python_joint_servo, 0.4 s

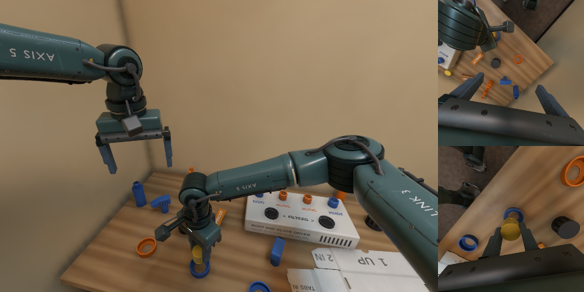R joints 91 18 -107 94 -91 73 -49, 440 -33 84, 1 0 -100, 82 58 0, 37. L joints 133 15 -126 81 -49 76 -129, 509 81 330, 9 1 -100, -4 100 0, 110. Torso joints 365. Base. Head -12 27. Camera 119 -19 562, 87 -18 -46, -20 -98 0
right.servo_j([1.591, 0.312, -1.874, 1.646, -1.582, 1.277, -0.853])
right.gripper.move(0.037)
left.servo_j([2.315, 0.255, -2.198, 1.406, -0.855, 1.335, -2.253])
left.gripper.move(0.110)
torso.move(0.365)
base.move(0.000, 0.000, 0.000)
head.move(-0.202, 0.477)

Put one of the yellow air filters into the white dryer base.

right.servo_j([1.655, 0.610, -1.893, 1.792, -1.570, 1.296, -1.015])
right.gripper.move(0.034)
left.servo_j([2.138, 0.333, -2.215, 1.559, -1.133, 1.126, -2.088])
torso.move(0.364)
